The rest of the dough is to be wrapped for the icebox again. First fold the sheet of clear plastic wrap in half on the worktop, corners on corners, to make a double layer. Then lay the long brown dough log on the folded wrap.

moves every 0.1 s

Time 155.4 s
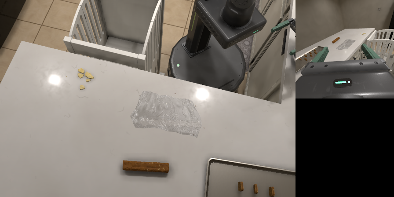C570 R628743400409507459459510591110e640669464

R499500501500500500495
R494501496501498498500
R487503489502495496487
R478505482504492494500
R471507476506488492478
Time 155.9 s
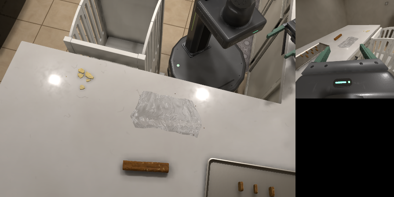C570 R623745395413513453454510588097e635668466

R466509474507486491500
R464510473508485491490
R464512472510485491500
R463514472511486492490
R462515472512486493500
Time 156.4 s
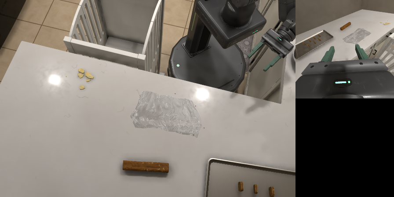C570 R604751380430535437435505575068e620665473

R461516471512486493491
R461517471512486493500
R462519472512485494493
R463520473512485495500
R464520474512485495493
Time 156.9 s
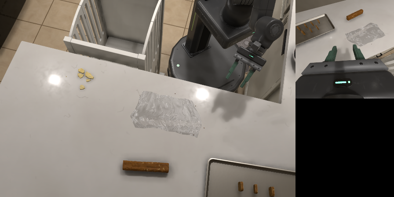C570 R583761364452556432417498556052e612665469

R465520474511485495500
R466521475510484496493
R472519480508486497500
R479515486506489497500
R485512490504491498500
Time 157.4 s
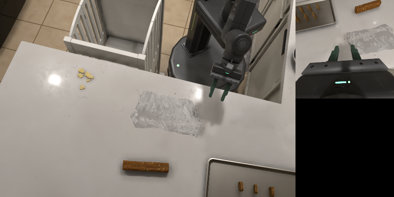C570 R566772352476571434405497531038e601669455

R486511490503492499500
R484515488503490499495
R478524484504486498500
R475530482505483497497
R477532484505483498500
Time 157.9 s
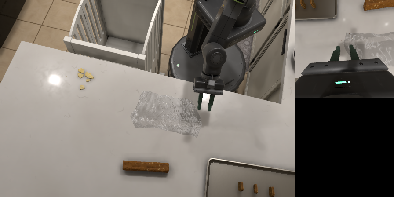C570 R557783344492576436401498510030e589676442

R484528489503486499500
R491522493502490499500
R495514496501493499500
R498506499
hold
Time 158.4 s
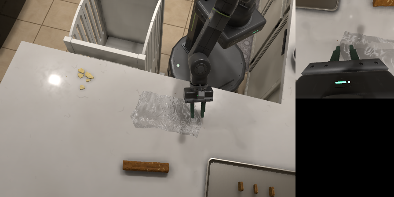C570 R551793340505579438400500493030e579683434

hold
R500499501
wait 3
R501498502
hold
hold
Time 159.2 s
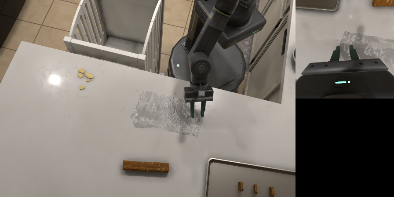C570 R551793341504579438400500493030e579683434

hold
R500500500
R500503500
R500505500
R500505501
R500505501
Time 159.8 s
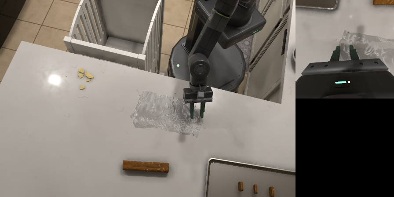C570 R551795340504579438400500493030e578684433

R500505500
R500505500
R500505500
R500505500
R500505500
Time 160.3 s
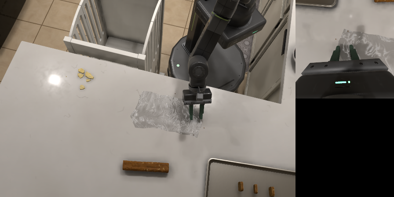C570 R550798340504579438400500493030e577686431

R500505500501500500500
R500505500
R499505501
R500505501
R501505501
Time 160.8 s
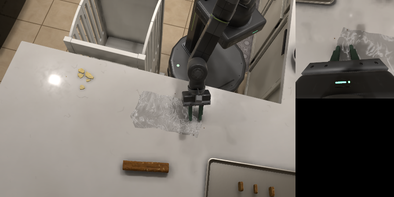C570 R550801340504579439400500493030e576687429

R501506501
R501499501
hold
hold
hold
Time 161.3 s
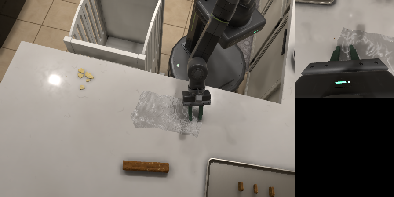C570 R550801340504579439400500493030e577687429

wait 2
R501500501
R501501501500500500497
R501501501500500500508
hold
R501501501500500500497
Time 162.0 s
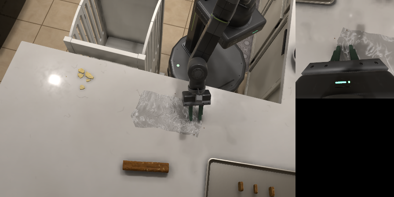C570 R550801340504579439400500493028e577687429

hold
hold
R500501501500500500508
hold
R501501501500500500497
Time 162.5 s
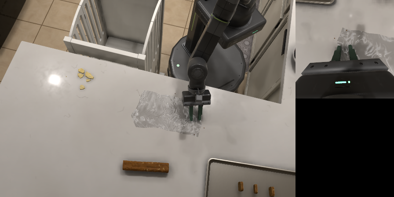C570 R550801340504579439400500493024e577687429

hold
hold
R501501501500500500508
R501501501500500500497
hold
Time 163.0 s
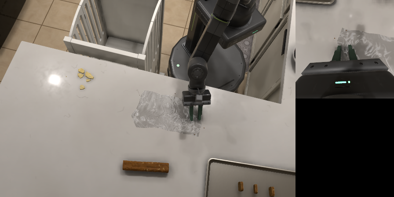C570 R550801340504579438400500493020e577687429

hold
R500501501500500500497
hold
R501501501501500500497
hold
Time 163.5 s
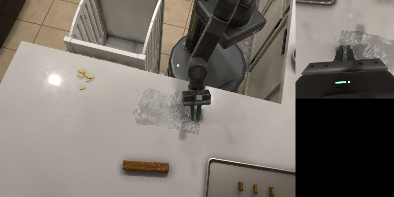C570 R550801340504579439400500493012e577687429

R501501500500500500497
hold
R501501501500500500497
hold
R501501501500500500497
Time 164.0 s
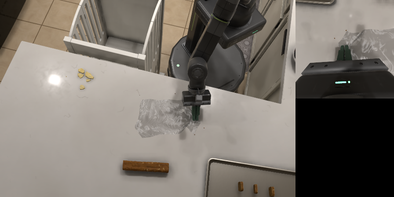C570 R550801340504579439400500493002e577687429

hold
hold
R501501501500500500508
hold
hold
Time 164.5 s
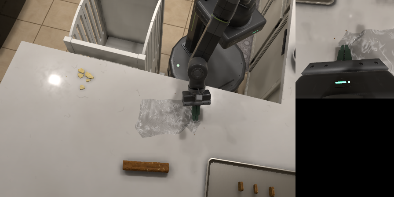C570 R550801340504579438400500493002e577687429

hold
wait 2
R500496500500500498500
R500489500499500496500
R498481501498500492500
R496477501498501489500
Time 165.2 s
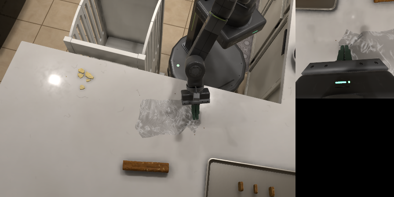C570 R550796339510577437401508494002e576686431

R493475501499501486500
R491475500499501484500
R490477500500500483500
R489480500500500482500
R488483500500500482500
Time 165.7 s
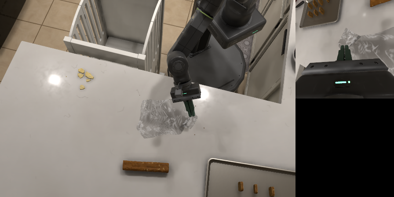C570 R544784339532571437407538495002e569687435

R487484500500500482500
R488486500501500482500
R488487501501500483500
R489489500501500486500
R492492500500500489500
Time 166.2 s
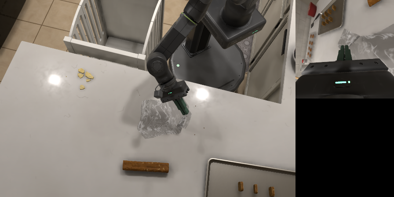C570 R537777339551559438423563496002e559694434

R496495500
hold
R501499501500500500500
hold
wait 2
R498496501500501496500
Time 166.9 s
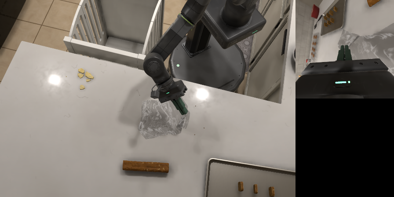C570 R537777339553557438425566496002e557696433

R494493500500501491500
R488492500500500487500
R485492500500500485500
R482492500500501483500
R480492499501501482500
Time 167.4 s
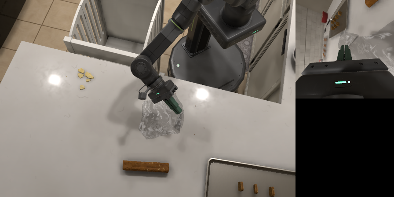C570 R530773338565544438442581498002e549704431

R478494499501501482500
R476496500500501483500
R475499500500502485500
R473501499501503488500
R473504499501504491500
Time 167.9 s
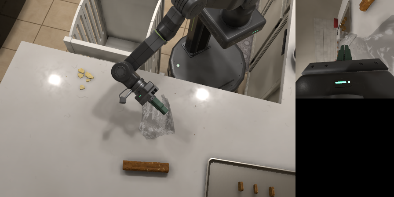C570 R516772338573525436468595501002e537720429

R474507499501505493500
R475511499501506497500
R476515499502506500500
R478518499503506503500
R480521500504506505500
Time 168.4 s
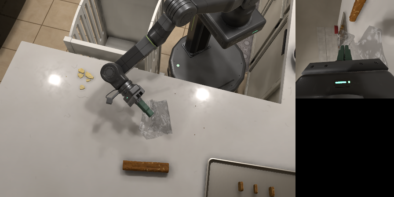C570 R504778337568523431473596506002e531732429

R483522500505506509500
R486522500506505513500
R491518500506504514500
R494515500505504513500
R497511501504503511500
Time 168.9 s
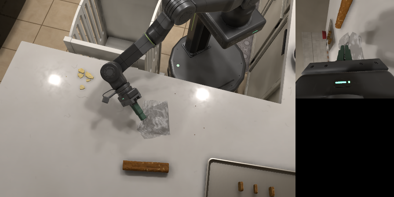C570 R495790336554543428455587519002e530730431

R499507501503502508522
R500503501502501504500
R501501500
hold
hold
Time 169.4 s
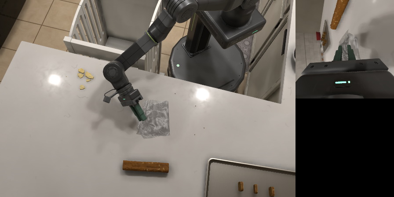C570 R495792336549549428449583522016e532728431

hold
hold
hold
hold
hold
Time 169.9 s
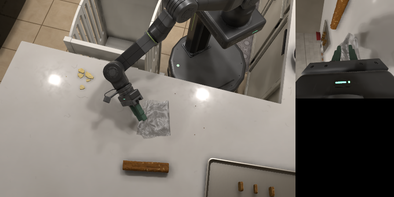C570 R495792336549549428449583522024e532728431

R502499500
hold
hold
hold
R497494504500503503503
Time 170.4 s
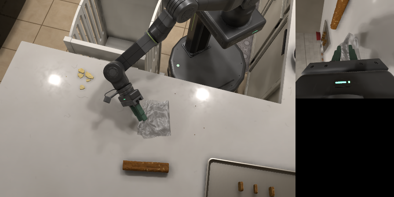C570 R495792336549549428449583522024e532727431

R493488507500507505506
R491481508500511507500
R491479506500513508504
R494477501499514510500
R497478494499514511504
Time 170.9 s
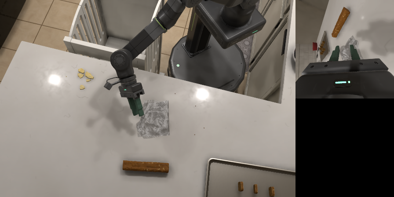C570 R490783339528554420444576532034e539712436

R500479487499514511500
R502481483498514511504
R504483480498515512500
R504485478498515512504
R505487476499515511500
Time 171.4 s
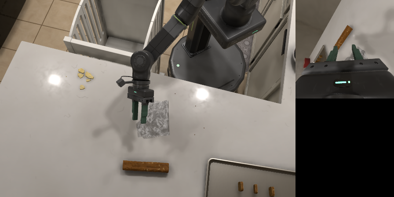C570 R491773328491553416439564547046e553699434

R505490474500515511504
R506491473500515511500
R506494474500515511503
R506496476501514510500
R506497478502513508500
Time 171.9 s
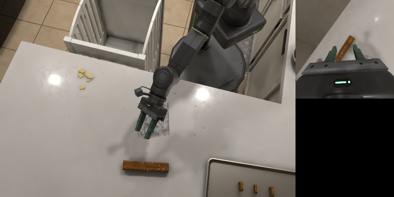C570 R494770314460550423443552563053e566697424

R505500481503512507503
R505502483504511506500
R504501484503511506500
R505501483503511505500
R506504480505513505500
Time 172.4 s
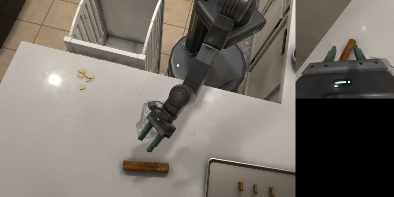C570 R496771304440549437453542577056e573702413

R507508477507515504505
R507513476509516503500
R506515479510515501500
R506517483510513498500
R505516489509511496500
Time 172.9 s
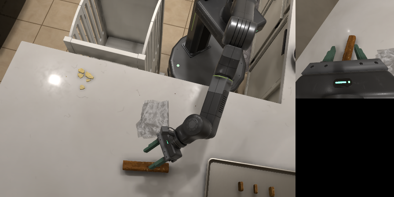C570 R500779292427557463474527593061e581721396

R504513494507508496500
R504509498504505496500
hold
hold
hold
hold
